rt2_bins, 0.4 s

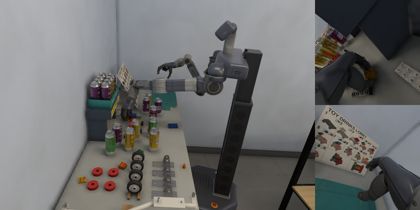R 493 -270 1036, 37 0 -93, 93 0 37, 73, tips 15 2 124, 24 91 125, 7 91 126, -10 41 66, -22 39 59. L 624 190 840, 0 0 -100, -6 -100 0, 25, tips 15 -25 124, 24 -64 126, 6 -66 125, -10 -40 59, -21 -40 54. Base. Camera 79 1439 1568, 23 -88 -42, -96 -28 6

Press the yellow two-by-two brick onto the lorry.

0 128 128 128 128 128 128 60 128 128 128 128 128 128 128 128 128 128 128 128 128 128 128 124 130 155 128 128 134 226 128 127 127 128 128 128 128 128 128 128 127 126 128 127 127 128 128 128
